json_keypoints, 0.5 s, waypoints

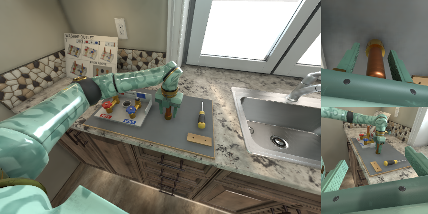R 340 -293 266, 30 95 -7, 91 -27 31, 110. L 527 148 44, 0 0 -100, 1 -100 0, 55. Base. Camera 140 31 470, 67 27 -69, 38 -93 0
{"right": {"points": [303.9, -407.6, 274.2, 280.5, -276.2, 245.8, 399.3, -310.7, 285.9]}, "left": {"points": [526.0, 148.1, 164.1, 526.9, 110.4, 44.1, 526.2, 185.5, 44.1]}, "base": [0.0, 0.0, 0.000]}

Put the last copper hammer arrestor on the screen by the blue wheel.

{"right": {"points": [304.3, -407.6, 273.5, 280.9, -276.1, 245.4, 399.7, -310.7, 285.4]}, "left": {"points": [525.3, 148.5, 158.1, 526.6, 110.4, 38.2, 526.4, 185.5, 37.9]}}
